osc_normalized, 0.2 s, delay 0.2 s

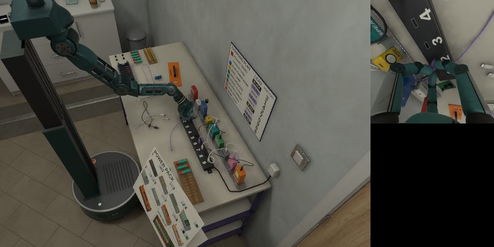R 619 -144 63, 23 5 -97, -55 83 -9, 5, tips 0 -9 136, 13 8 152, -7 4 135. Base. Camera 221 -1145 1298, 22 60 -77, 94 -34 1

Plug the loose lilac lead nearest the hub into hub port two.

[-0.003, 0.000, -0.012, 0.000, 0.000, 0.000, 0.97, 0.000, 0.000, 0.000, 0.000, 0.000, 0.000, 0.000, 0.000, 0.000, 0.000, 0.000, 0.000]
